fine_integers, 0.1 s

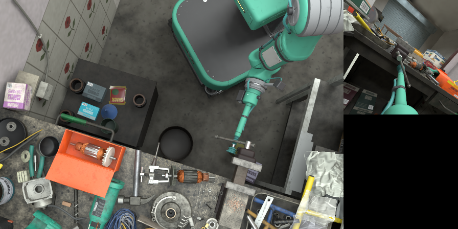R 415 489 -10, 76 65 0, 46 -53 71, 40. Camera 578 416 1007, -6 -11 -99, -88 47 0
41539,48910,-1038,16002,14876,21802,4000

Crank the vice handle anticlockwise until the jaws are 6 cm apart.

43432,46976,3649,16006,14857,21805,4000
